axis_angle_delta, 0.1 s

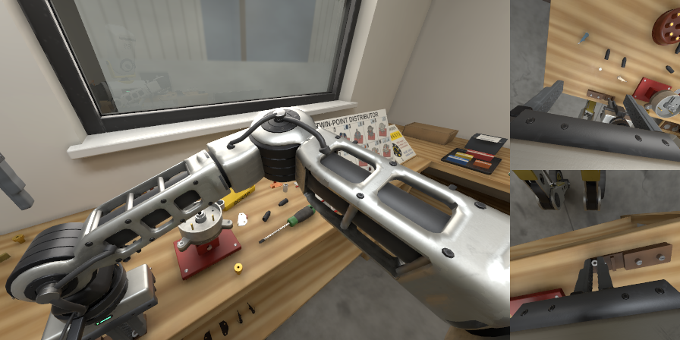R 296 138 24, 0 0 -100, -24 97 0, 10. L 400 300 243, 0 -1 -100, 33 -94 1, 110. Base. Head -18 31. Camera 126 -28 414, 82 -26 -51, -31 -95 0

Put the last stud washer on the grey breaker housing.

right position: 0.1 -0.1 0.6; rotation: 0.04 0.01 -1.00 0.5; gripper: 0.0
left position: 0.0 0.0 0.0
base: 0.0 0.0 0.0
